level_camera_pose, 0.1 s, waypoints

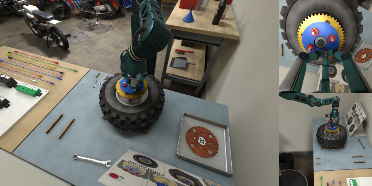R -18 397 372, 0 100 1, 86 0 -50, 10, tips 0 -13 153, 12 7 153, -12 7 153. Base. Camera 615, 1 77 64, 100 -1 0
R496599343500600501586500450010t500500500i500500500m500500500 B500500500

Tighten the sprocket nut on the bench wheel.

R496599343501600501598499520020t500494499i505503499m495503500 B499500500
